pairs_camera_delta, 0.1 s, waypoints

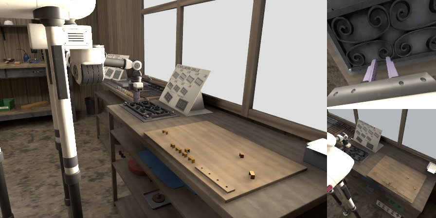R -173 -55 1499, -2 96 28, 50 26 -83, 26. Base. Camera 434, 1 -96 -28

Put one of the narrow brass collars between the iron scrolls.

position x=+19 y=+12 z=-51 rotation rx=+0.1 ry=-0.1 rz=+0.4 | base forward=+0 left=+0 turn_left=+0.0
